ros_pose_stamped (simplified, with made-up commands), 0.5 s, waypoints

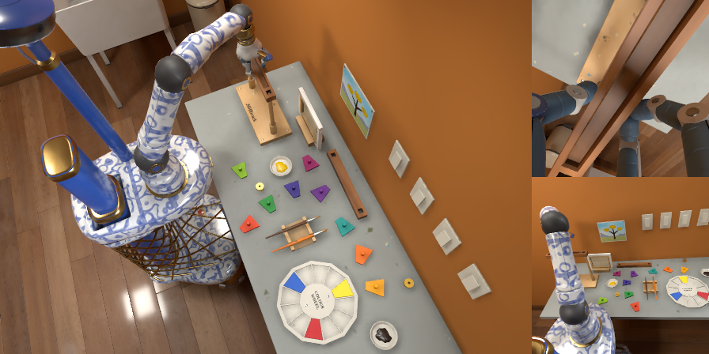R 499 218 1085, 6 0 -100, -100 1 -6, 26, tips 0 -32 146, 7 14 140, -7 14 140. Base. Camera 261 -770 2285, 9 42 -90, 93 -36 -8
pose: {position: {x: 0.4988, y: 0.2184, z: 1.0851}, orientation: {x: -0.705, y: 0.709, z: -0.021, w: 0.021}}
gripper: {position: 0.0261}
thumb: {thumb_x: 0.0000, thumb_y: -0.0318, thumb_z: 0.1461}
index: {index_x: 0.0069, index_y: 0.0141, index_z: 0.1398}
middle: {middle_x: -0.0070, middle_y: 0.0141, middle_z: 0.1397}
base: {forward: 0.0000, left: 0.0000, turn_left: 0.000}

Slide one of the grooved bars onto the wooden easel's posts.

pose: {position: {x: 0.4983, y: 0.2168, z: 0.9517}, orientation: {x: -0.705, y: 0.709, z: -0.022, w: 0.021}}
gripper: {position: 0.0112}
thumb: {thumb_x: 0.0000, thumb_y: -0.0049, thumb_z: 0.1351}
index: {index_x: -0.0016, index_y: -0.0010, index_z: 0.1319}
middle: {middle_x: 0.0019, middle_y: -0.0009, middle_z: 0.1314}
base: {forward: -0.0001, left: 0.0001, turn_left: 0.000}
